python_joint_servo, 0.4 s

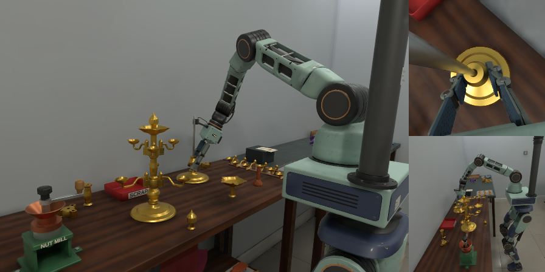R joints 6 58 -21 82 61 54 -120, 643 -79 67, 24 41 -88, 87 -50 1, 38. Torso joints 397. Base. Camera -216 786 413, 67 -72 -18, -73 -68 3
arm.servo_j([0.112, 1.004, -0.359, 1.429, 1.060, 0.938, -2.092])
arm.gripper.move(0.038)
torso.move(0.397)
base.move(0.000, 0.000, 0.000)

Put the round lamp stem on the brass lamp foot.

arm.servo_j([0.108, 1.001, -0.362, 1.429, 1.058, 0.933, -2.091])
arm.gripper.move(0.056)
